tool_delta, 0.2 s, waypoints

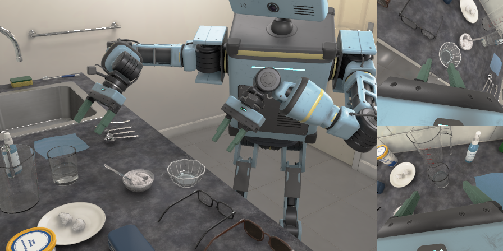R -295 463 1031, -52 69 -51, -69 1 72, 108. L 95 487 953, -57 76 -31, -75 -34 56, 40. Camera 613, 0 41 91, 100 0 0

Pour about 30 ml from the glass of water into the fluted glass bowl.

done
